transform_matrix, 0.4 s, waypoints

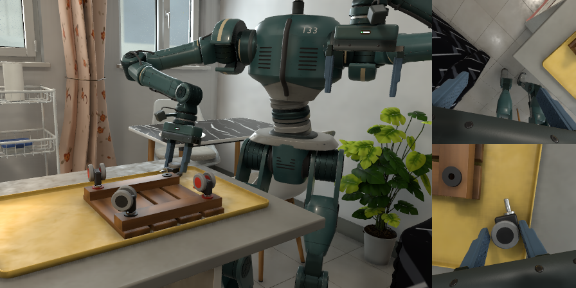R 356 -239 32, 26 -5 -97, -18 -98 0, 47. L 442 231 285, 0 0 -100, 0 -100 0, 110. Base. Camera 1244 280 332, -89 -40 -22, -41 91 3
right matrix: 0.949 -0.181 0.258 0.356 -0.175 -0.983 -0.046 -0.239 0.262 -0.001 -0.965 0.032; gripper: 0.047
left matrix: 1.000 0.001 0.000 0.442 0.001 -1.000 0.000 0.231 0.000 0.000 -1.000 0.285; gripper: 0.110
base: 0.000 0.000 0.000

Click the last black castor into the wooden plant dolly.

right matrix: 0.950 -0.181 0.253 0.355 -0.175 -0.983 -0.050 -0.240 0.258 0.003 -0.966 0.031; gripper: 0.028
